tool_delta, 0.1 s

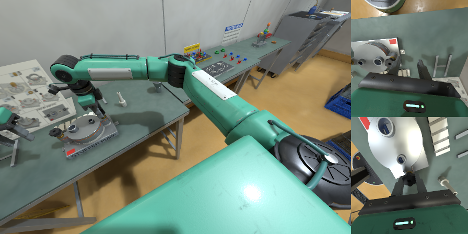R -347 404 364, 0 100 0, -41 0 91, 32. L -532 359 196, 0 100 0, -93 0 -37, 46. Base. Camera 520, 0 77 64, 100 0 0

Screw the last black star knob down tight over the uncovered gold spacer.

R500499500500500504468 L500500500500500500500 B500500500
